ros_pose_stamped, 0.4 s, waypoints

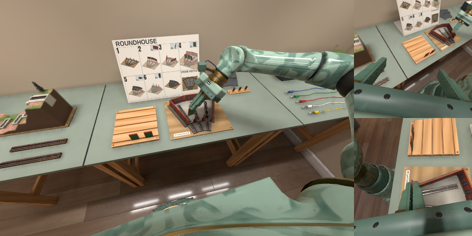R 442 -164 130, -12 63 -76, 98 19 0, 3. L 337 347 324, 54 -54 -64, -71 -70 -1, 110. Base. Camera 143 -20 475, 59 -16 -79, -25 -97 0
right_pose: {position: {x: 0.4421, y: -0.1642, z: 0.1304}, orientation: {x: -0.598, y: -0.724, z: -0.220, w: 0.264}}
right_gripper: {position: 0.0027}
left_pose: {position: {x: 0.3367, y: 0.3469, z: 0.3239}, orientation: {x: 0.834, y: -0.352, z: 0.393, w: 0.161}}
left_gripper: {position: 0.1100}
base: {forward: 0.0000, left: 0.0000, turn_left: 0.000}

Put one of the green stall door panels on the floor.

right_pose: {position: {x: 0.4425, y: -0.1702, z: 0.1144}, orientation: {x: -0.598, y: -0.726, z: -0.216, w: 0.263}}
right_gripper: {position: 0.0000}
left_pose: {position: {x: 0.3370, y: 0.3474, z: 0.3236}, orientation: {x: 0.834, y: -0.352, z: 0.393, w: 0.161}}
base: {forward: -0.0001, left: 0.0000, turn_left: 0.000}
